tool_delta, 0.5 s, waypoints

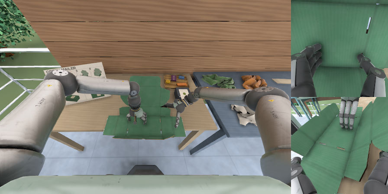R 155 636 370, -79 49 -36, -38 7 92, 126, tips 0 -103 125, 23 103 128, 0 102 129, -23 102 129. L -63 662 348, 1 100 -3, -100 1 6, 96, tips 0 58 145, 23 -55 147, 0 -56 147, -23 -56 146. Base. Head 0 49. Camera 1462, 0 75 66, 100 0 0

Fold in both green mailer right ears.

R506452532501509488500t500500499i500499500m500500500r500500500 L504503509495503501501t500500500i500501501m500500501r500508503 B500500500 E500500
